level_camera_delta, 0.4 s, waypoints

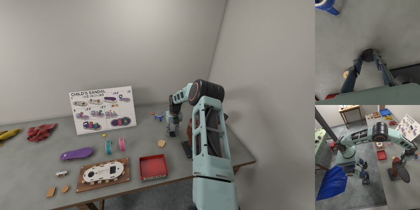R 104 756 661, -1 100 -1, 98 1 22, 40. Base. Camera 782, 0 61 79, 100 0 0

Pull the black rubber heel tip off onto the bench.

R500501500500500500528 B500500500
